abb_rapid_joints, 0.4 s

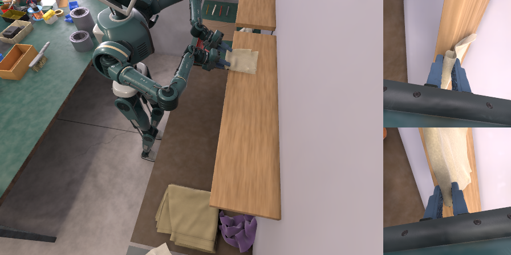R joints 85 27 -89 113 22 -74 -2, 559 -12 1158, 88 21 -43, 44 0 90, 16. L joints 100 41 -107 120 25 -66 6, 560 108 1157, 89 -14 -43, 43 0 90, 16. Torso joints 495. Base. Camera 531 -892 1929, -9 52 -85, 98 18 0
T_ROB_R: MoveAbsJ [85.3,27.3,-89.3,113.0,22.1,-74.2,-2.2], vmax, fine, tool0;
T_ROB_R: g_MoveTo 16.1;
T_ROB_L: MoveAbsJ [100.5,41.2,-106.6,120.3,24.5,-65.8,6.5], vmax, fine, tool0;
T_ROB_L: g_MoveTo 15.8;
Set_torso [494.9];
Set_base [0.0,0.0,0.0];

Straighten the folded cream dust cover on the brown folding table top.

T_ROB_R: MoveAbsJ [85.6,27.3,-89.0,112.8,22.6,-74.0,-2.5], vmax, fine, tool0;
T_ROB_R: g_MoveTo 12.1;
T_ROB_L: MoveAbsJ [100.8,41.2,-106.5,120.3,25.0,-65.9,6.2], vmax, fine, tool0;
T_ROB_L: g_MoveTo 11.8;
